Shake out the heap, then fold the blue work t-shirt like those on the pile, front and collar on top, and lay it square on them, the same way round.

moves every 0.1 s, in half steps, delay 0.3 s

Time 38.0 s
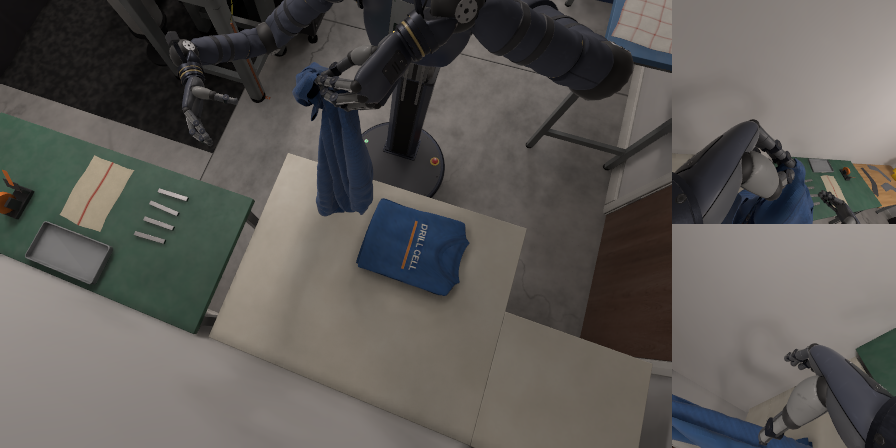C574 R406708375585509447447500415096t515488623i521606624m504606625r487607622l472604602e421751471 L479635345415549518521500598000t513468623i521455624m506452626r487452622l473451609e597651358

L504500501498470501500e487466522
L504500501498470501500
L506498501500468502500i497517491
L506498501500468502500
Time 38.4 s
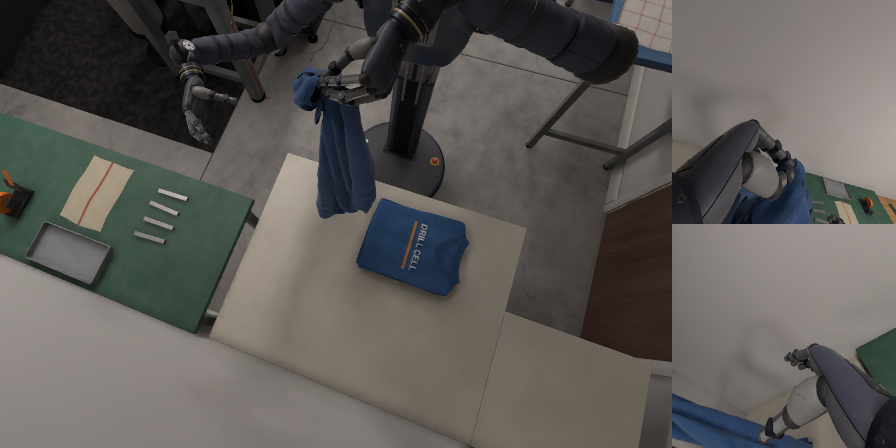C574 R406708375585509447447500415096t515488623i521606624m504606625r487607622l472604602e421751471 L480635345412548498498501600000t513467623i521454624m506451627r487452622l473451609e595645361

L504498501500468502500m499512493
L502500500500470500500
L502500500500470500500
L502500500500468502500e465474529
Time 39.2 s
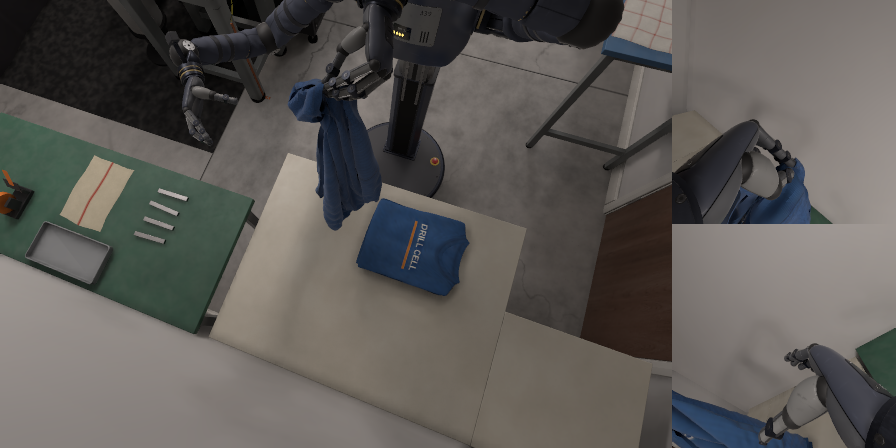C574 R406708375584509447447500415096t515488623i521606624m504606625r487607622l472604602e421751471 L482635343422545457453502588000t513467622i521454624m509450627r487452622l473451609e583633371

L502500500500468502500
L502500499500468500500
L500500500500470500500e455490526
L500500500500470502500
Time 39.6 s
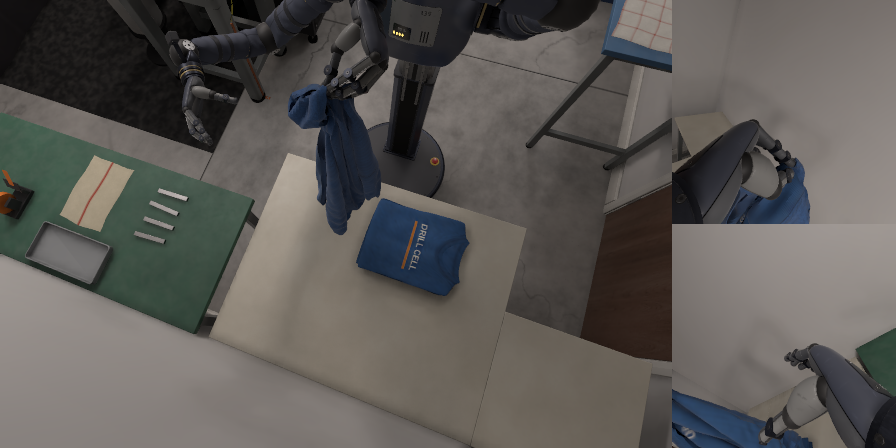C574 R406708375584509447447500415096t515488623i521606624m504606625r487607622l472604602e421751471 L483635342433544440433501575000t513466622i521454624m509450627r487452622l473451609e574629376

L502500500498470501500
L502500499500474502500
L500500498500480502500
L500500498500486500500
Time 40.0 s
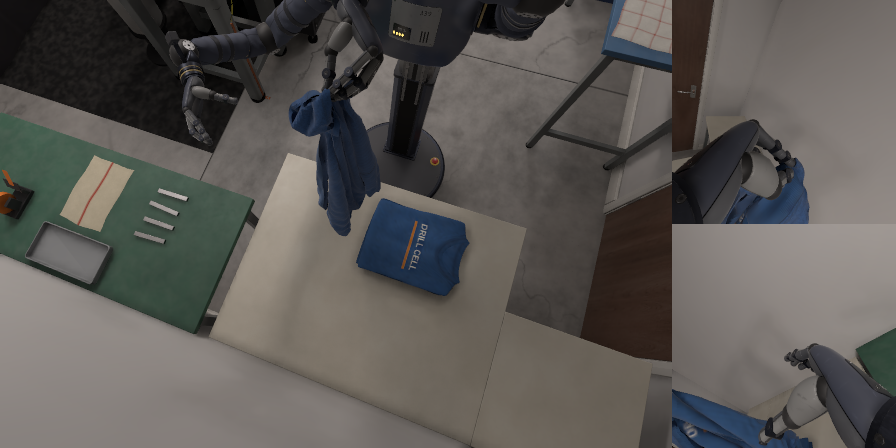C574 R406708375584509447447500415096t515488623i521606624m504606625r487607622l472604602e421751471 L484635341449543426418501557000t513466622i521454624m509450627r487452622l473451609e564627381

L502500499500492500500
hold
hold
L501498502
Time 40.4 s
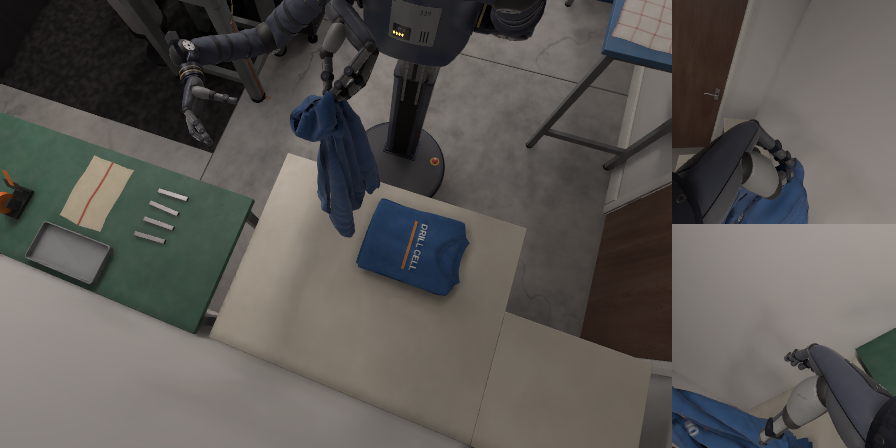C574 R406708375584509447447500415096t515488623i521606624m504606625r487607622l472604602e421751471 L484635341461542418410500543000t513466622i521454624m509450627r487452622l473451609e557628384

hold
hold
hold
hold
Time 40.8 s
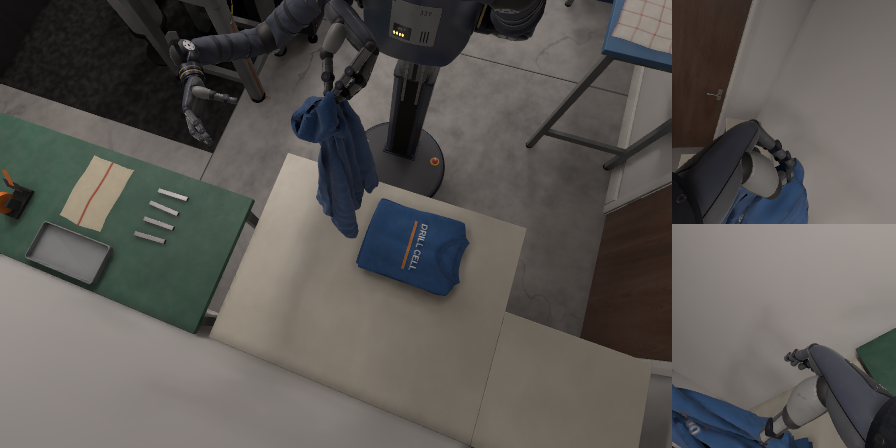C574 R406708375584509447447500415096t515488623i521606624m504606625r487607622l472604602e421751471 L484635341462542418409500542000t513466622i521454624m509450627r487452622l473451609e556628384

hold
hold
hold
hold
hold
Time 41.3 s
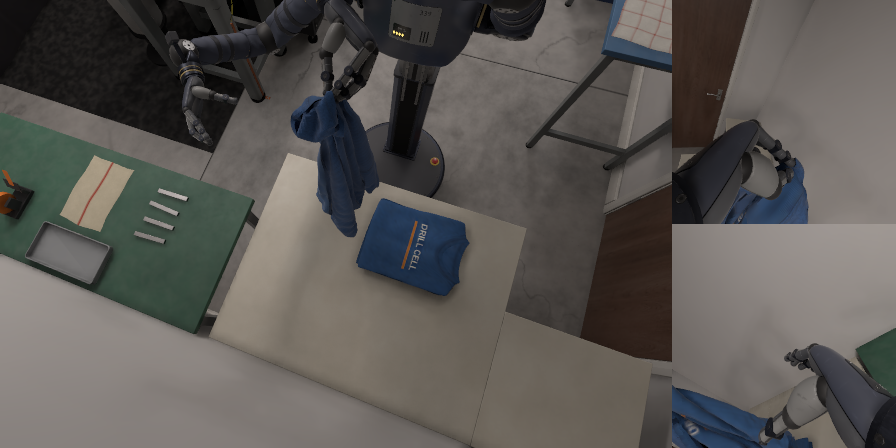C574 R406708375584509447447500415096t515488623i521606624m504606625r487607622l472604602e421751471 L484635341462542418409500542000t513466622i521453624m509450627r487452622l473451609e556628384

hold
hold
hold
hold
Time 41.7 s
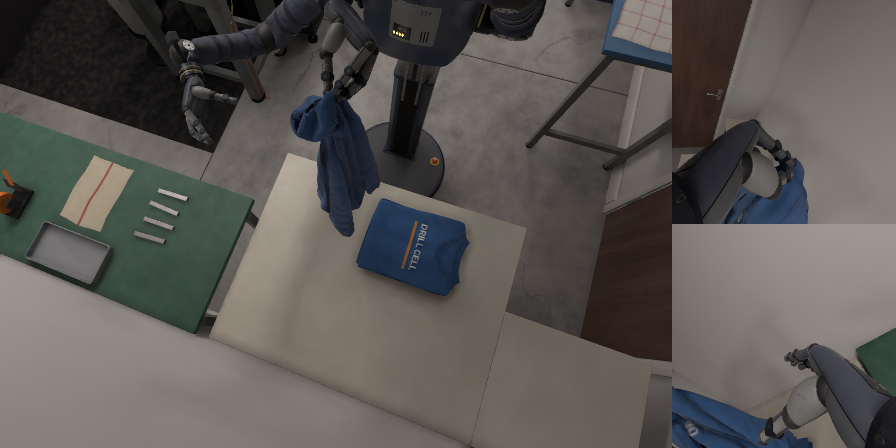C574 R406708375584509447447500415096t515488623i521606624m504606625r487607622l472604602e421751471 L484635341462542418409500542000t513466622i521453624m509450627r487452622l473451609e556628384

hold
hold
hold
hold
hold
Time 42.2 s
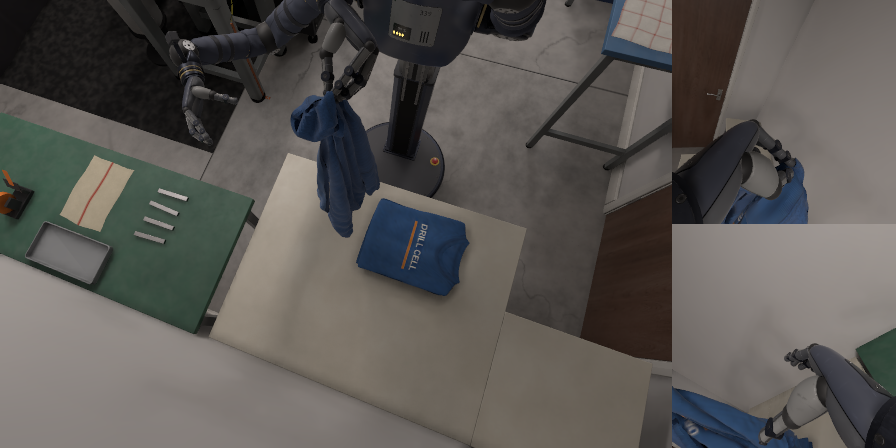C574 R406708375584509447447500415096t515488623i521606624m504606625r487607622l472604602e421751471 L484635341462542418409500542000t513466622i521454624m509450627r487452622l473451609e556628384

hold
hold
hold
hold
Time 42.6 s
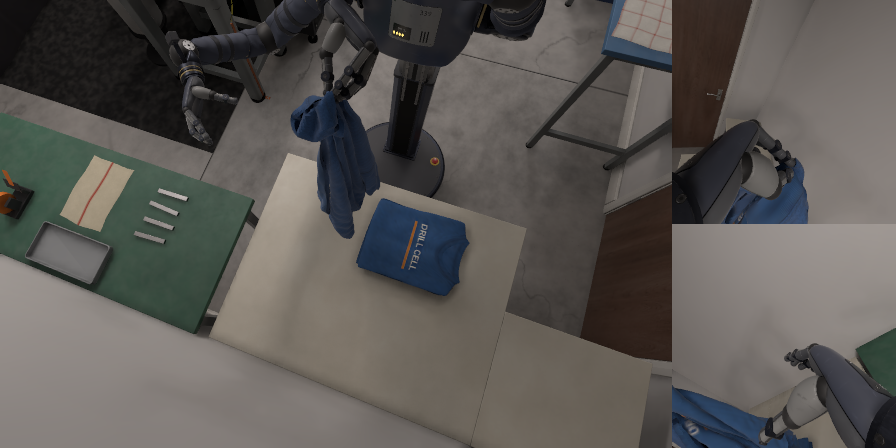C574 R406708375584509447447500415096t515488623i521606624m504606625r487607622l472604602e421751471 L484635341462542418409500542000t513466622i521454624m509450627r487452622l473451609e556628384

hold
hold
hold
hold
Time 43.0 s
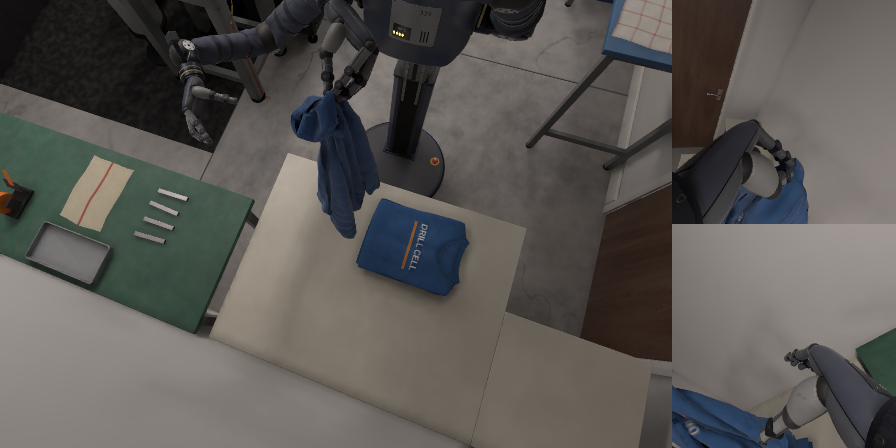C574 R406708375584509447447500415096t515488623i521606624m504606625r487607622l472604602e421751471 L484635341462542418409500542000t513466622i521454624m509450627r487452622l473451609e556628384

hold
hold
hold
hold
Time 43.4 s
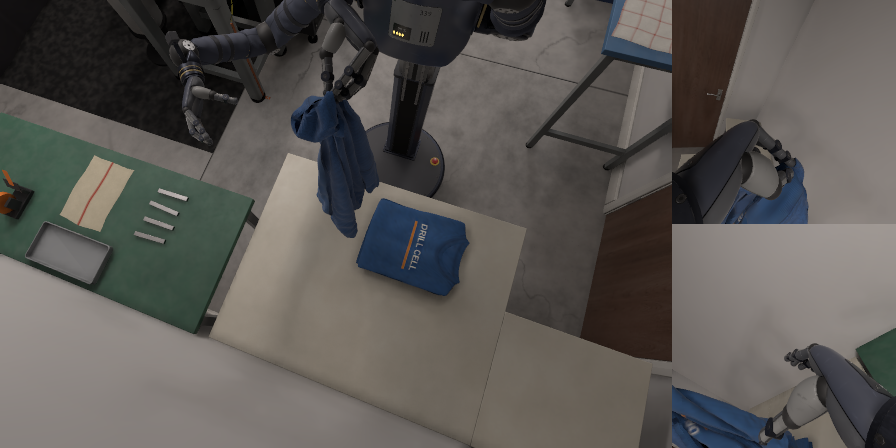C574 R406708375584509447447500415096t515488623i521606624m504606625r487607622l472604602e421751471 L484635341462542418409500542000t513466622i521453624m509450627r487452622l473451609e556628384

hold
R504500501501498504500t500505501i500496501m500495500r500495500l500497502 L501500494
R506502501504494511500t500512501i500488501m500488500r500488500l500491505 L501500488500498502500
R510504502506490518500t500508501i500491501m500488500r500488500 L501500480498498501500
R514506503507488522500t500505500m500495500r500495500l500496502 L500500473498498501500
R516508502509486525500r500497500l501497501 L499498471498496501500
R518508500510484529500t500508501i500496500m500499500 L499498469498496501500
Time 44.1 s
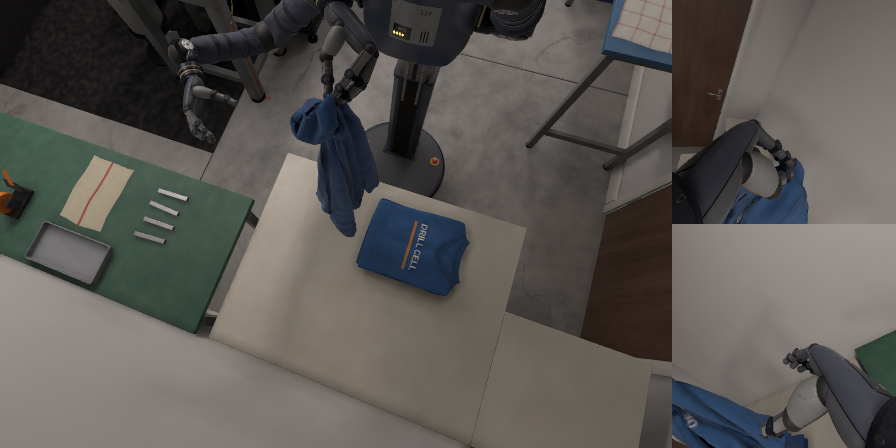C574 R407708375585515450450499414085t515497624i521596626m504598625r488598622l472598606e420750471 L484635339462542417409500541000t513466622i521454624m509450627r487452622l473451609e556629384

R520508501510484529500t500502500i500498500m500498500 L499500471496498501500
R522506501510486529500t500506500i500498500 L501500471496498501500e495516485
R527506500510486529500t500512500i500495501m500496500 L503500472498496501500e493516484
R527506498510484529500t500498500i500499500m500499500 L502500474498496501500
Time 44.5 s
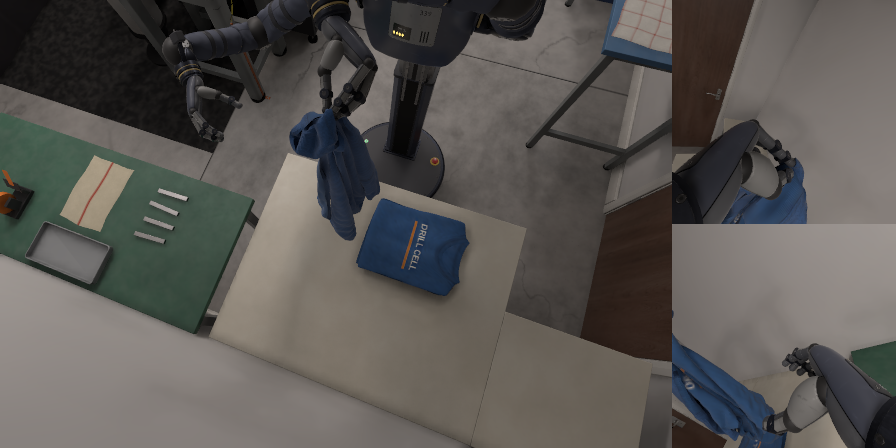C574 R410711376585535461460496408076t515502625i521593626m504594625r488593622l473594607e415745471 L484635332464540416408500539000t513466622i521453624m509450627r487452622l473451609e555630382

R528508496510484529500 L500500475496498501500
R527508498510484529500 L500500475498498501500e493514488
R529506499510486529500 L501498478498496501500e491518486
R530506497510486529500 L501500478496496501500e493516488
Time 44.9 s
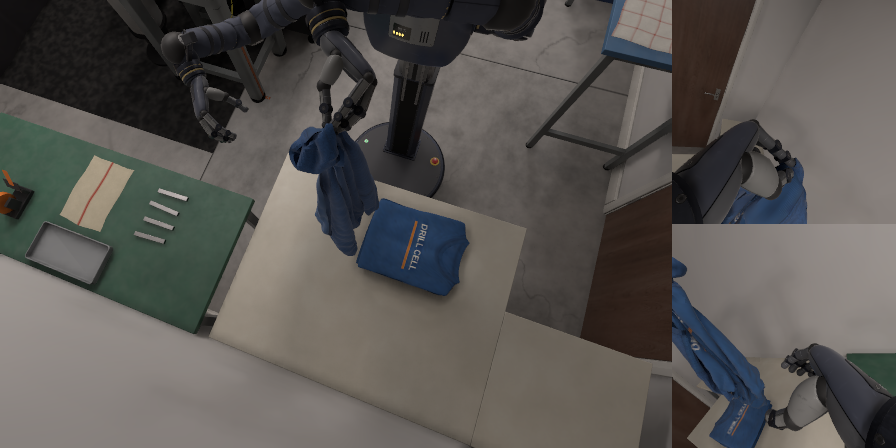C574 R416714376579556475472495404070t515506625i521590626m504591625r488593622l473594607e410738470 L484635326466538414407500537000t513466622i521453624m509450627r487452622l473451609e554633380

R530506495510484529500 L501500478496496501500
R531506497508484529500 L503500480
R531506497498482524500 L502500482498498501500
R535508500490478518500 L504498482498498501500e496512489
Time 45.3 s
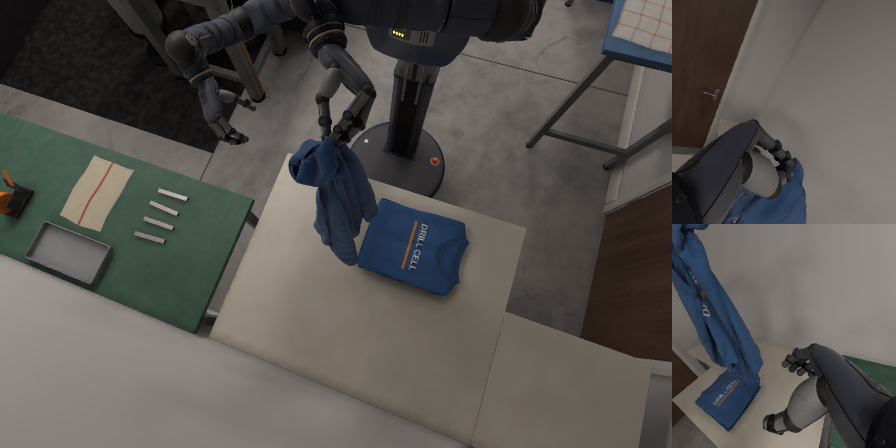C574 R421716376567574488485498401075t515501625i521592626m504592625r488593622l473594607e406732468 L484635321467535412406501535000t513466622i521453624m509450627r487452622l473451609e552636377

R535508498482478514500 L502498484498498501500e495514486
R535510498480476514500 L501500486e496512489
R538510497481476512500 L501500486498498501500
R542510497481476512500 L504498484
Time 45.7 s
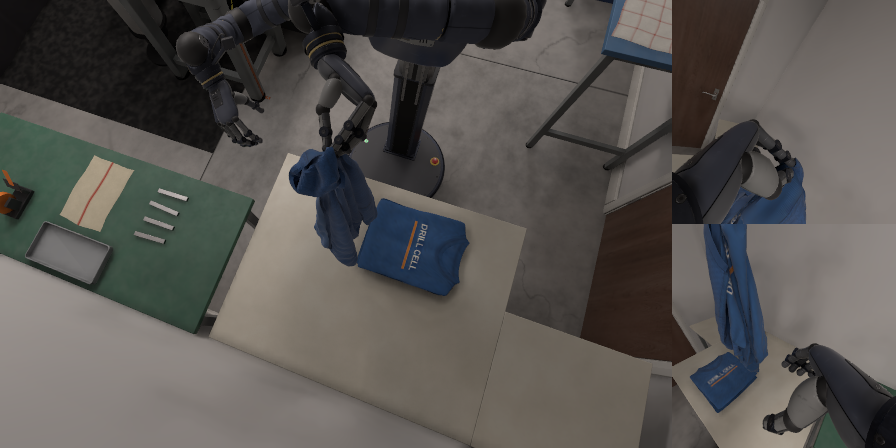C574 R428718376554584495500493400075t515501625i521592626m504592625r488593622l473594607e405729465 L484635316469534411406500533000t513466622i522453624m509450627r487452622l473451609e551638375

R544508496479476511500 L501500486
R544508496479476511500 L503500488498498500500
R545510494481474512500 L503500488
R543510494483476512500 L503500488498498501500
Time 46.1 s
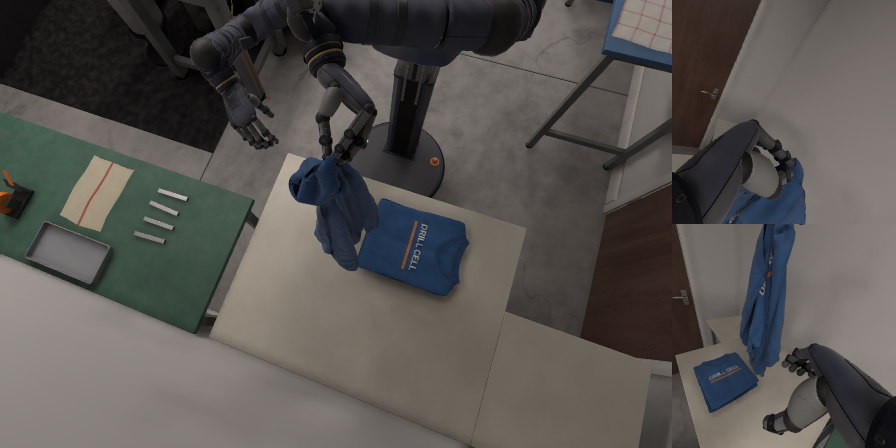C574 R436721375547588491520479404075t515501625i521592626m504592625r488593622l473594607e408734463 L484635313469532410405500532000t513466622i522453624m509450627r487452622l473451609e550640374

R526504496488486507500 L502500492
R508500500 L500498498
hold
hold
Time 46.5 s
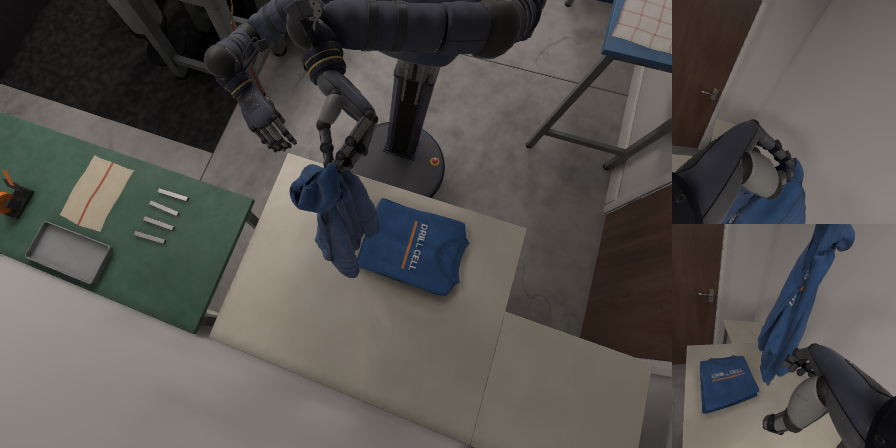C574 R445723373541590486539469413075t515501625i521592626m504592625r488593622l473594607e411738460 L485635310471531410405500531000t513466622i522453624m509450627r487452622l473451609e550641373

hold
hold
R520504494493490504500 L501500494
R539506491483478510500 L503500488500498500500
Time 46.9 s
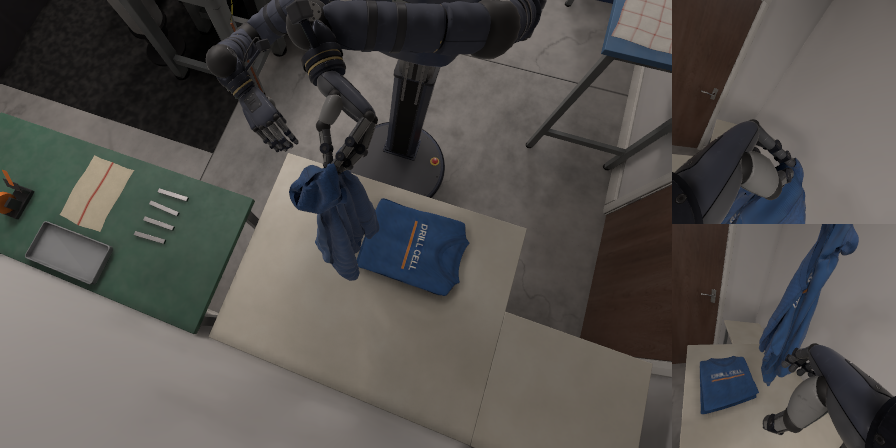C574 R445723373541590485539468414075t515501625i521592626m504592625r488593622l473594607e411739460 L485635310471531410405500531000t513466622i522453624m509450627r487452622l473451609e550642373

R548506489478476513500 L503500486e494514492
R546506488478476513500 L503500488498498501500e496516489
R546504488480474514500 L504500491
R544502488481476512500 L504498491498498501500
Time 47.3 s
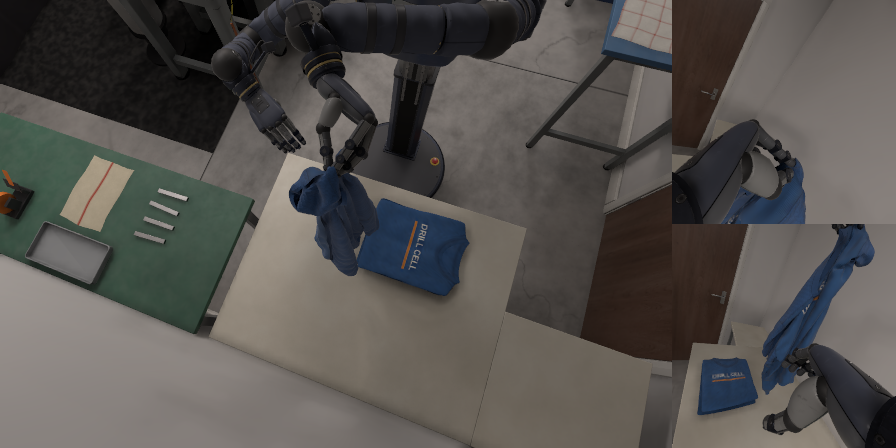C574 R451724372538591482549464421075t515501625i521592626m504592625r488593622l473594607e412740458 L485635308471531409405500530000t513466622i522453624m509450627r487452622l473451609e549642373

R542502485480480514500 L502500490
R542500485477484517500 L502500492498498500500
R542498485477488521500 L502500492
R542500485476492523500 L502500492
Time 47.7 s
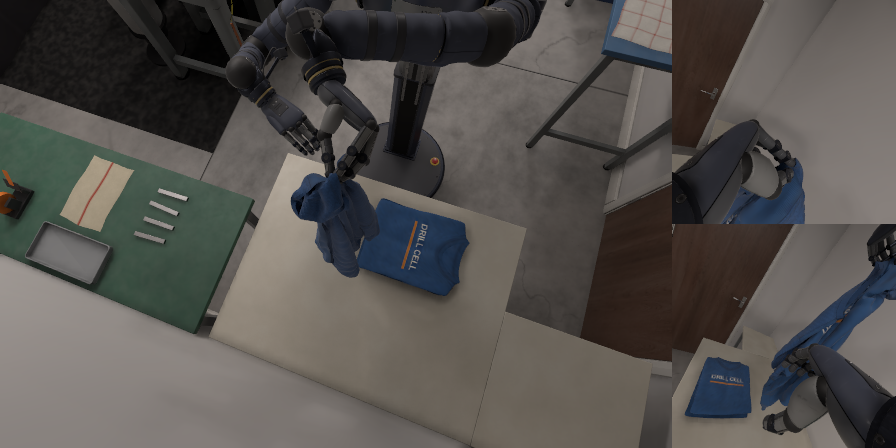C574 R460725369533591475566459438075t515501625i521592626m504592625r488593622l473594607e415743452 L485635306472529409404500529000t513466622i522453624m509450627r487452622l473451609e549644371

R545500484476494523500 L504498493500498502500
R547500482476494523500 L504498493
R547500482476494523500 L502500492
R545502482476492523500e519508470 L502500492498500500500
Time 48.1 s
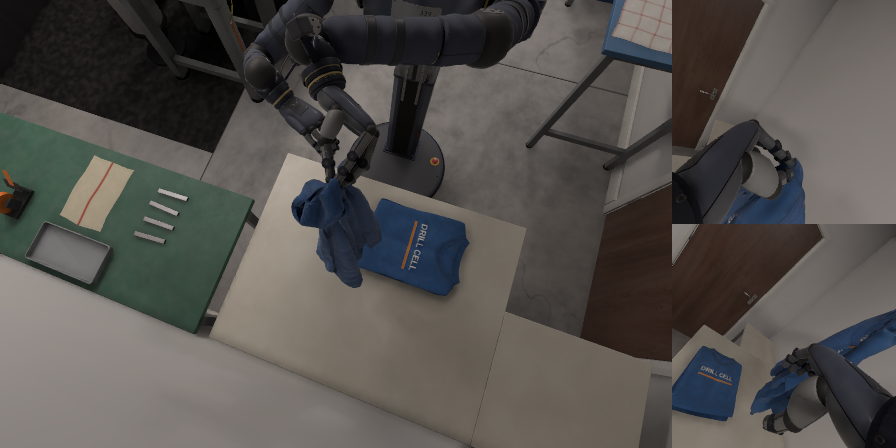C574 R469725365520590461578461451075t515501625i521592626m504592625r488593622l473594607e418744447 L486635304473529408404500528000t513466622i522453624m509450627r487452622l473451609e548645371

R545502482476492523500 L504498493
R545502482476494523500 L504498493498498501500
R546500480476494523500 L504500493e496512493
R546500480476492523500 L503500495e496514489
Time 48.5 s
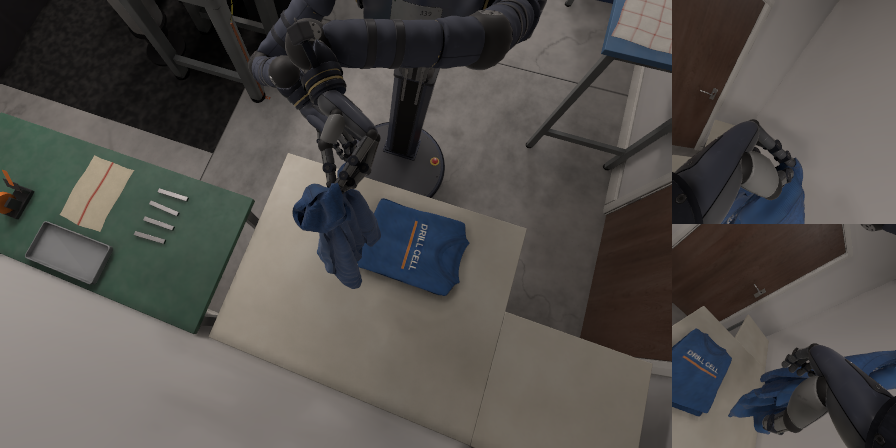C574 R479725360507584446587468462075t515501625i521592626m504592625r488593622l473594607e421745441 L486635302473528408404500528000t513466622i522453624m509450627r487452622l473451609e547646371

R546502480476492523500 L504500493
R548502478476494523500 L504498493498498500500
R548504478476494523500 L503498495
R546502478476492523500 L501500496
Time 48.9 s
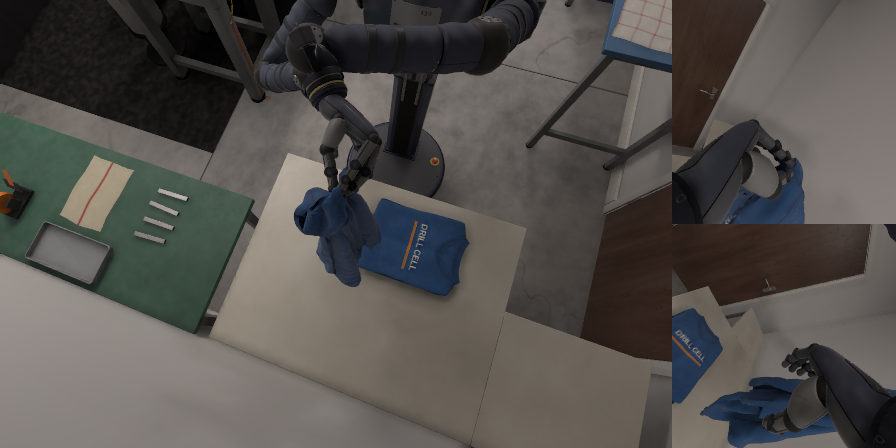C574 R488725355496573431593479472075t515501625i521592626m504592625r488593622l473594607e425746434 L487635300474527407404500527000t513466622i522453624m509450627r487452622l473451609e547648370

R544502478478494522500 L503500497
R540502479479494520500 L502500499500498502500
R531502483484494517500 L502498499
R521502489489496512500 L500498498
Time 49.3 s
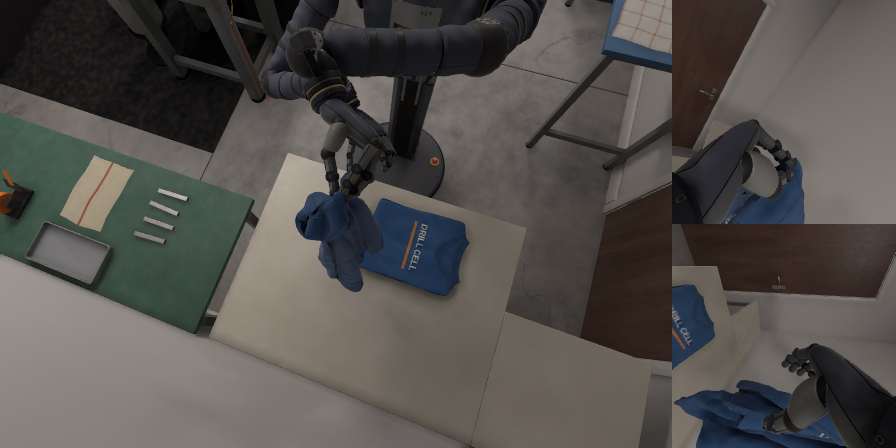C574 R498725349488558419597491479075t515501625i521592626m504592625r488593622l473594607e431747427 L487635299475526407403500526000t513466622i522453624m509450627r487452622l473451609e547648369

R509500496
L500500502
hold
hold
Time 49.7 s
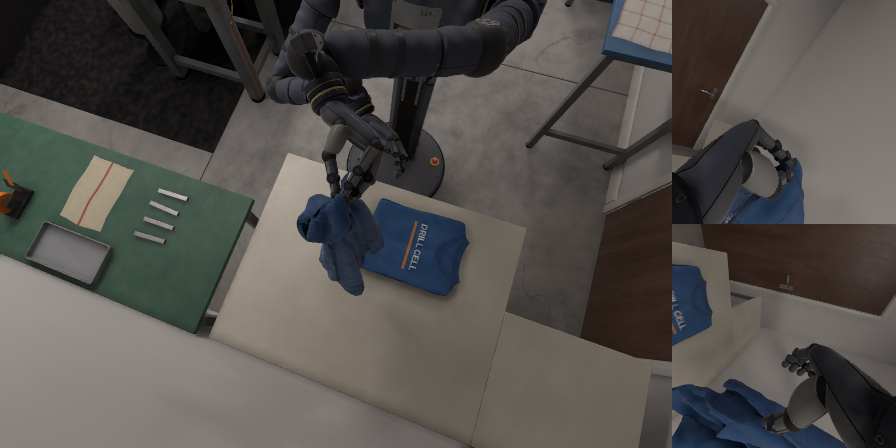C574 R504725345485547413598500483075t515501625i521592626m504592625r488593622l473594607e435747423 L488635298475526407403500525000t513466622i522453624m509450627r487452622l473451609e547648369

R502500500
hold
hold
hold
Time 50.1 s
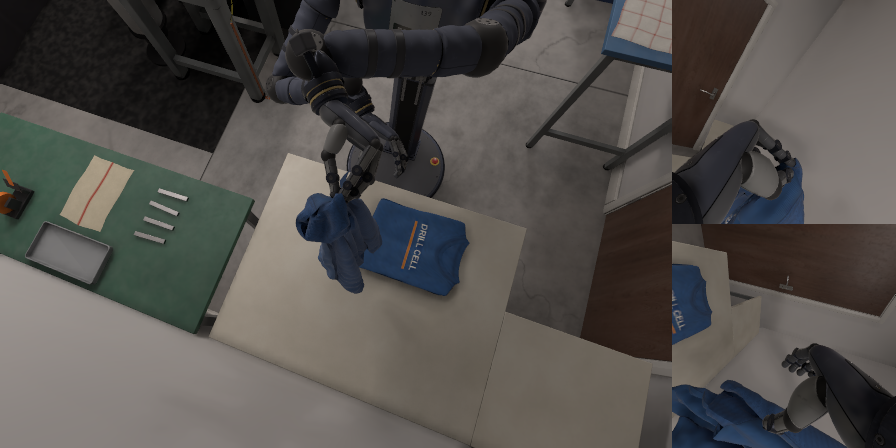C574 R504725345485547413599500483075t515501625i521592626m504592625r488593622l473594607e435747423 L487635298475526407403500525000t513466622i522453624m509450627r487452622l473451609e547649369

hold
hold
hold
hold
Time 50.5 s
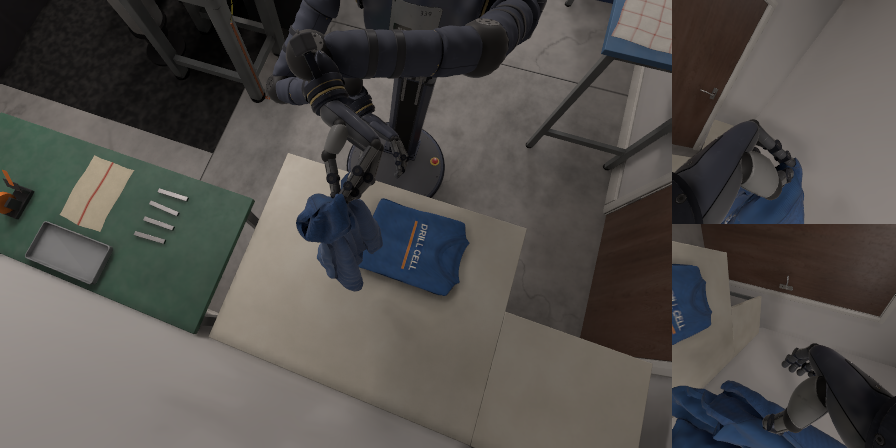C574 R505725345485547413599500483075t515501625i521592626m504592625r488593622l473594607e435747423 L488635298475526407403500525000t513466622i522453624m509450627r487452622l473451609e547649369

hold
hold
hold
hold
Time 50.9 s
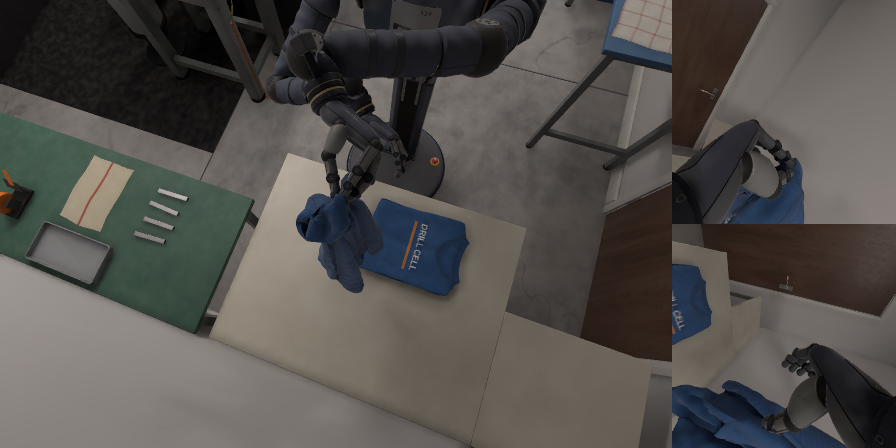C574 R505725345485547413599500483075t515501625i521592626m504592625r488593622l473594607e435747423 L488635298475526407403500525000t513466622i522453624m509450627r487452622l473451609e547649369

hold
hold
hold
hold
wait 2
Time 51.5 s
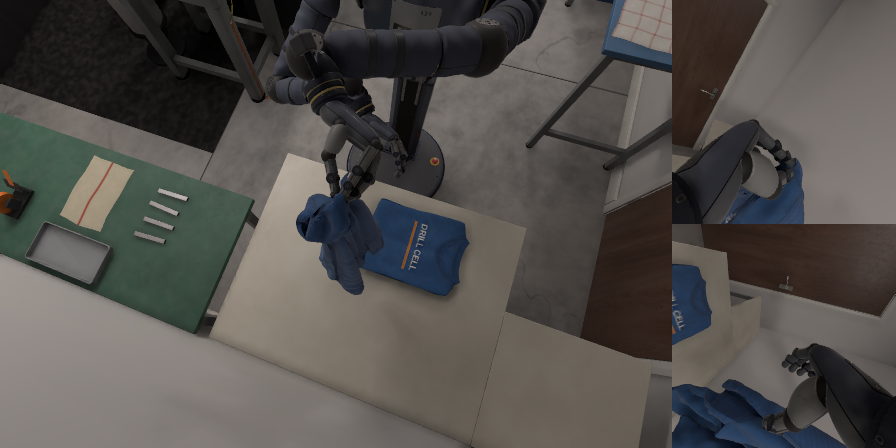C574 R505725345485547413599500483075t515501625i521592626m504592625r488593622l473594607e435747423 L488635298475526407403500525000t513466622i522453624m509450627r487452622l473451609e547649369

hold
hold
hold
hold
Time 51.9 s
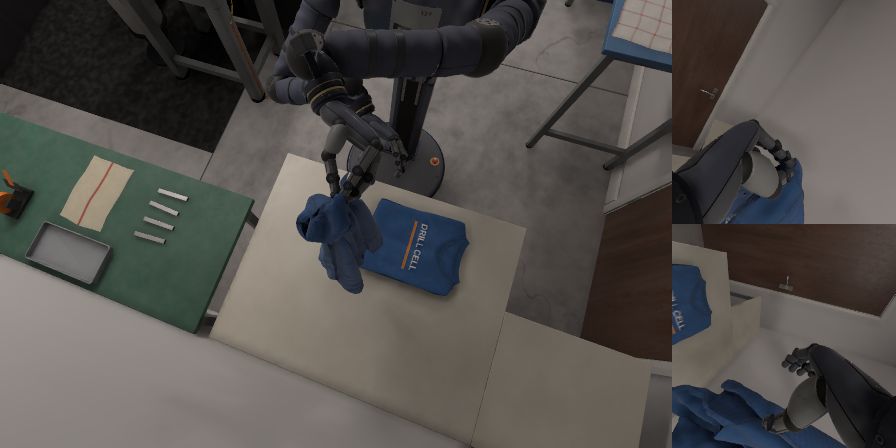C574 R505725345485547413599500483075t515501625i521592626m504592625r488593622l473594607e435747423 L488635298475526407403500525000t513466622i522453624m509450627r487452622l473451609e547649369

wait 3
R499504496498500500500t500503500i500496500m500495500r500495500l500493502
R497510487496498501500
R493516478496496501500t500503500i500496500m500495500r500495500
R492520471494496501500t500503500i500496500m500496500r500496500
R491522467492496500500t500503500
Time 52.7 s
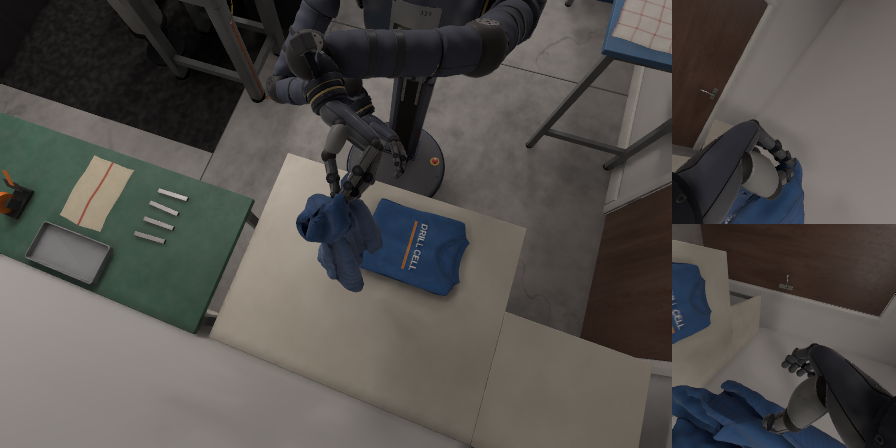C574 R504726344485546413599500483072t515503625i521589626m504589625r488590622l473590609e435747423 L488635298475526407403500525000t513466622i522453624m509450627r487452622l473451609e547648369

R490522465491496502500t500503500e499508512
R490522463491494502500t500499500i500501500
R492520463492494500500t500505500i500498500m500498500
R493516461492494500500t500502500i500499500m500499500
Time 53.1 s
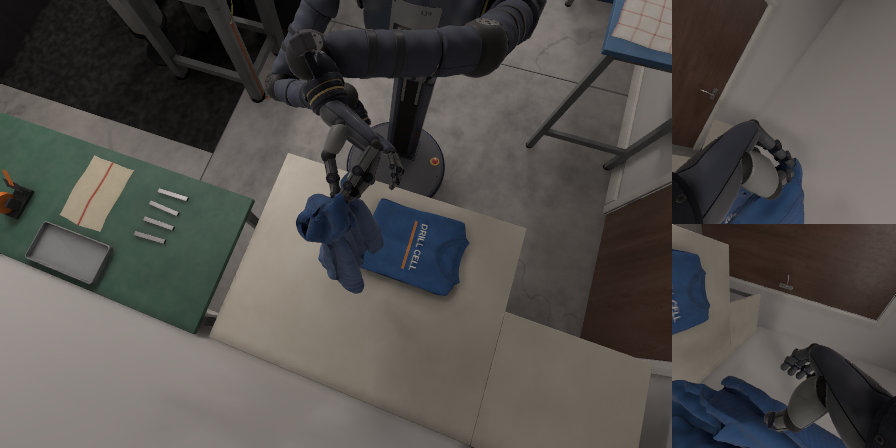C574 R503730337487542410599500486063t515506625i521585626m504585625r488585622l473587609e433748426 L487635298475526407403500525000t513466622i522453624m509450627r487452622l473451609e547649369

R493514461491496502500t500504500i500498500m500499500
R495512462494498501500t500500499i500500499m500501500
R497512460498498500500
R496510458t500499500i500501500
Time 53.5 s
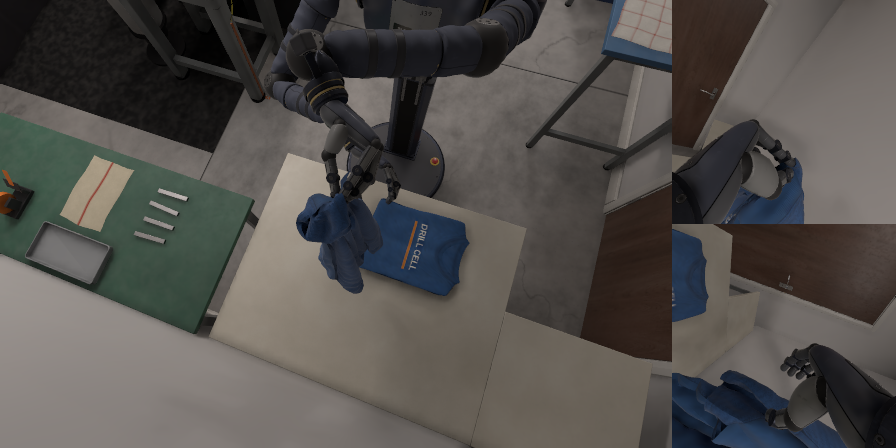C574 R501734329491536407600500490059t515509625i521584626m504583625r488585622l473587609e433748427 L488635298475526407403500525000t513466622i522453624m509450627r487452622l473451609e547648369

R496508458
R497508462
R498506465
R498502473
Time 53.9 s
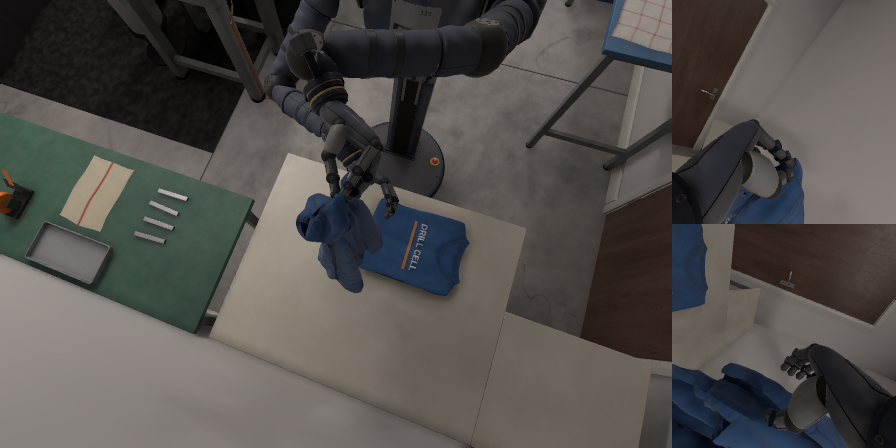C574 R500736319492535407600500491060t515509624i521584625m504584625r488585622l473587609e433746423 L488635298475526407403500525000t513466622i522453624m509450627r487452622l473451609e547648369

R498500481
R500500492
hold
hold
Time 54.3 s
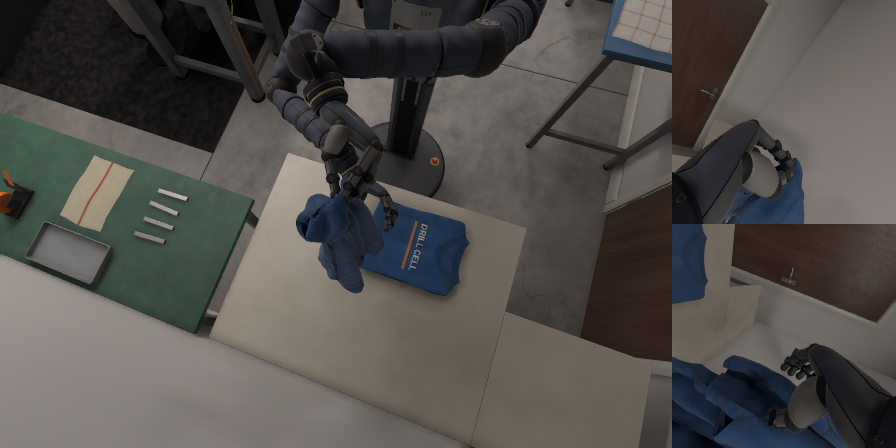C574 R499737312492535407600500491060t515509624i521584625m504584625r488585622l473587609e435744419 L488635298475526407403500525000t513466622i522453624m509450627r487452622l473451609e547648369

hold
hold
hold
hold
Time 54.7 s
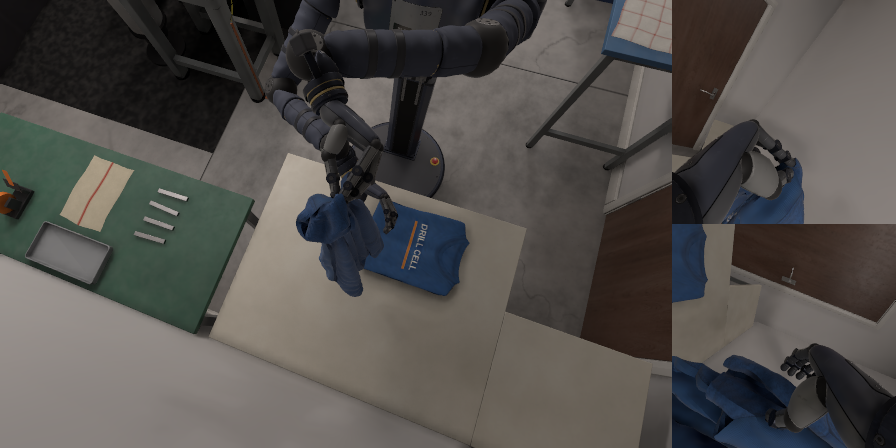C574 R499737312492535407600500491060t515509624i521584625m504584625r488585622l473587609e435743418 L487635298475526407403500525000t513466622i522453624m509450627r487452622l473451609e547648369

hold
hold
hold
hold
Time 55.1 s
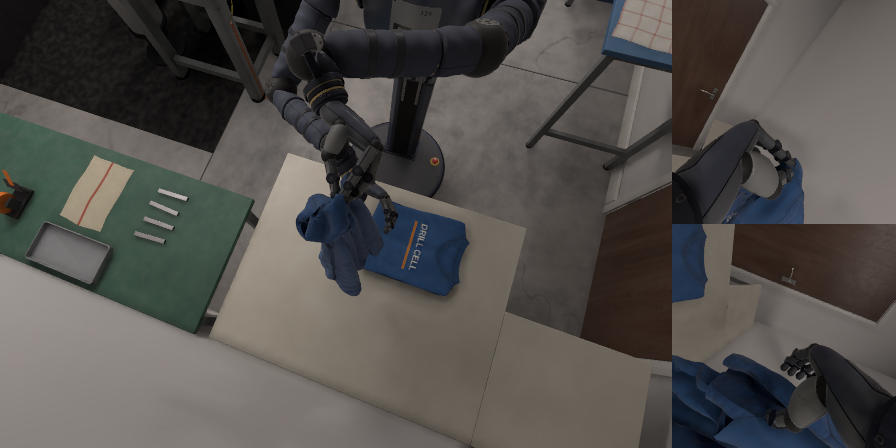C574 R499738312492535407600500491060t515509624i521584625m504584625r488585622l473587609e435743418 L488635298475526407403500525000t513466622i522453624m509450627r487452622l473451609e547648369

hold
hold
hold
hold
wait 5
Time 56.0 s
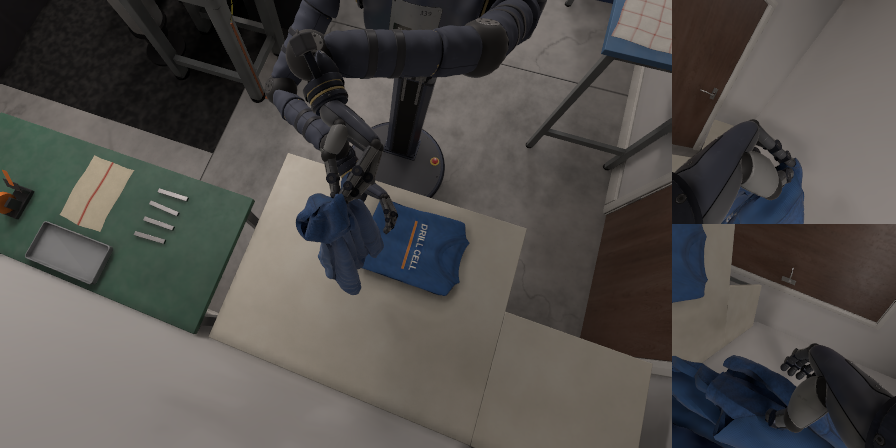C574 R499738312492535407600500491060t515509624i521584625m504584625r488585622l473587609e435743418 L488635298475526407403500525000t513466622i522453624m509450627r487452622l473451609e547648369

hold
hold
hold
hold
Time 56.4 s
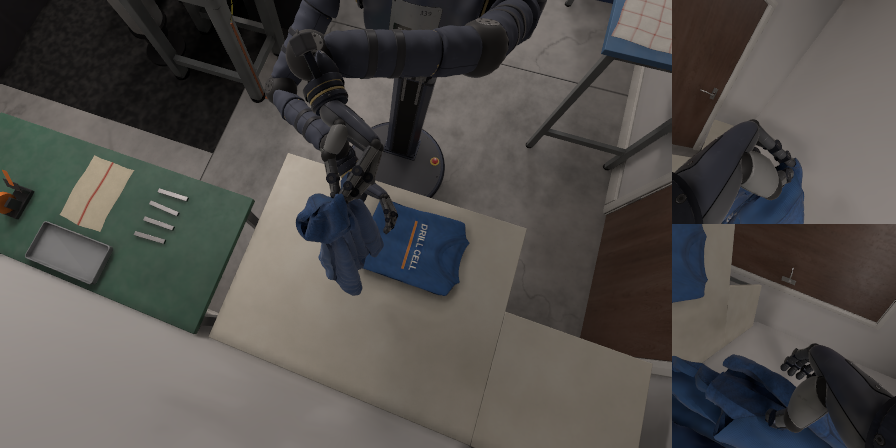C574 R499738312492535407600500491060t515509624i521584625m504584625r488585622l473587609e435743418 L488635298475526407403500525000t513466622i522453624m509450627r487452622l473451609e547648369

hold
Rt500504500i500496500m500496500r500496500l500496500
Rt500505500i500495500m500495500r500495500l500495500
R500500498t500505500i500495500m500495500r500495500l500496500
Rt500504500i500495500m500495500r500495500l500496500
R502500500t500504500i500495500m500495500r500495500l500496500
Rt500504500i500495500m500495500r500495500l500496500
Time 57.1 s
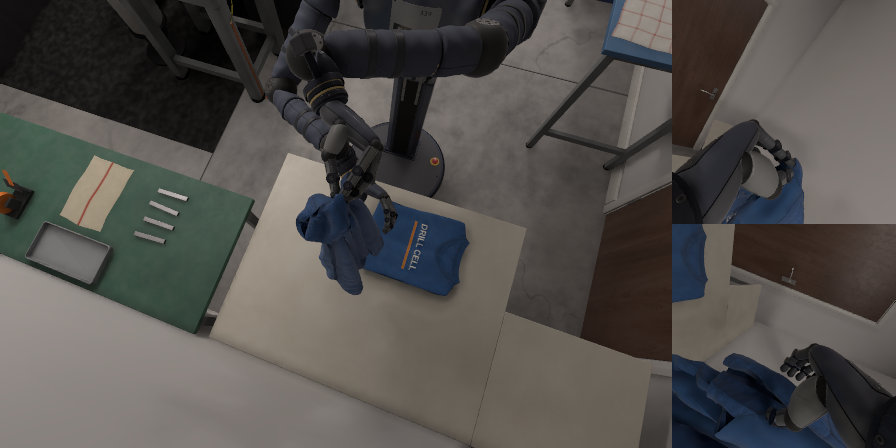C574 R499738312492535407600500491054t515512625i521581625m504581625r488582622l473583609e435743418 L488635298475526407403500525000t513466622i522453624m509450627r487452622l473451609e547648369

Rt500504500i500495500m500495500r500495500l500496500
Rt499504500i500495500m500495500r500495500l500496500
Rt499504500i500495500m500495500r500495500l500496500
Rt500505500i500495500m500495500r500495500l500495500
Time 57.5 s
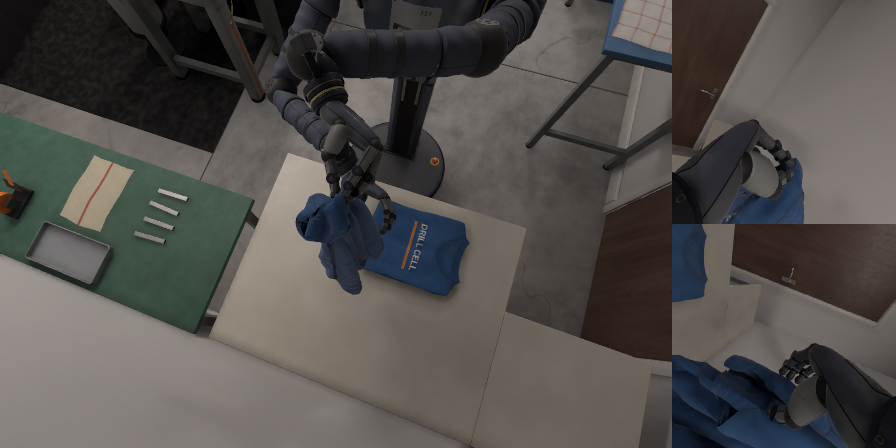C574 R499738311492535407600500491043t516517625i521575625m504575625r488576622l473578609e435743418 L488635298475526407403500525000t513466622i522453624m509450627r487452622l473451609e547648369

Rt500505500i500495500m500495500r500495500l500495500
Rt500505500i500495500m500495500r500495500l500495500
Rt500505500i500495500m500495500r500495500l500495500
Rt500505500i500495500m500495500r500495500l500495500
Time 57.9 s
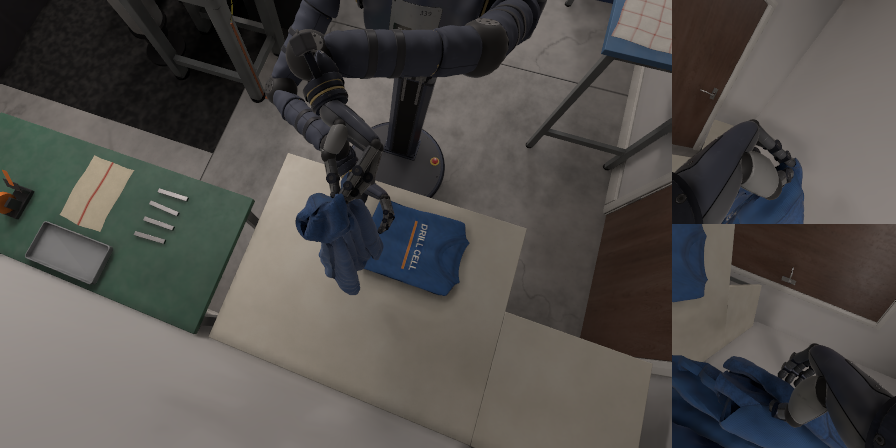C574 R499738311492535407600500491031t515522625i521568625m504568625r488569622l472573609e435743418 L487635298475526407403500525000t513466622i522453624m509450627r487452622l473451609e547648369

Rt500505500i500495500m500495500r500495500l500495500
Rt500505500i500495500m500495500r500495500l500495500
Rt500505500i500494500m500495500r500495500l500495500
Rt500506500i500494500m500495500r500495500l500494500
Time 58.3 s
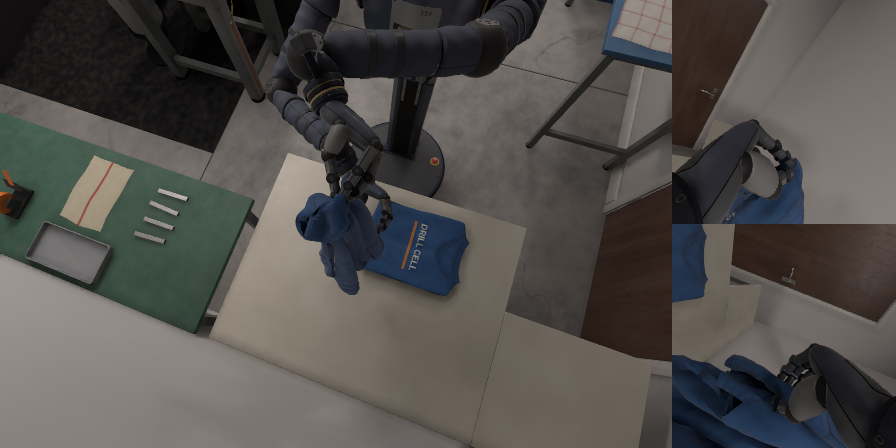C574 R499738311492535407600500491019t515528625i521562626m504562625r488563622l472566609e435743418 L488635298475526407403500525000t513466622i522453624m509450627r487452622l473451609e547648369

Rt500506500i500494500m500494500r500495500l500494500
Rt500506500i500494500m500494500r500495500l500494500
Rt500506500i500494499m500494500r500494500l501494500
Rt500508499i500494498m500495499r500494500l501494500
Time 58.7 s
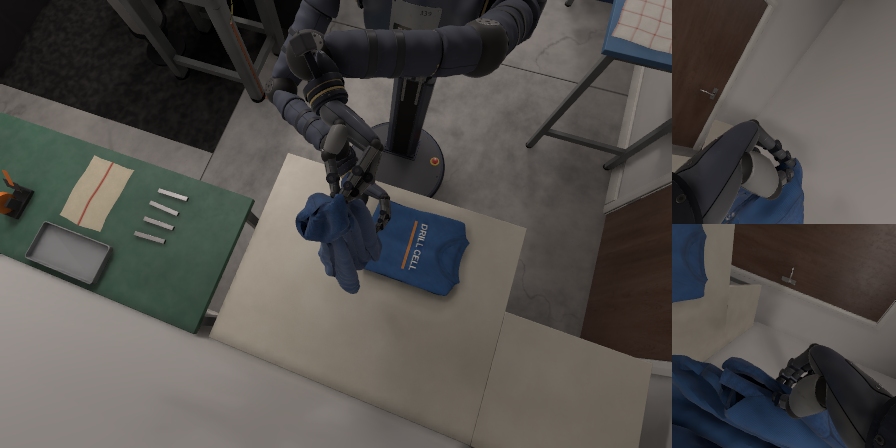C574 R499738311492535407600500491006t515534625i521555626m504555626r488556622l472559609e435743418 L488635298475526407403500525000t513466622i522453624m509450627r487452622l473451609e547648369

Rt500507499i500496499m500498499
Rt502519493i499489496m500494497
Rt504531486i498482493m501491495
Rt505539479i497477489m501488493
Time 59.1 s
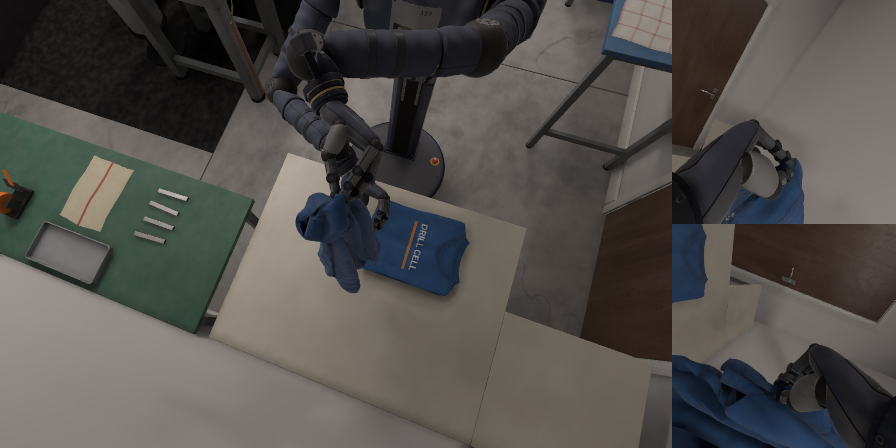C574 R499738311492535407600500491000t515537626i521551626m504551627r488549622l472551610e435743418 L488635298475526407403500525000t513466622i522453624m509450627r487452622l473451609e547648369

hold
hold
R500500498
hold
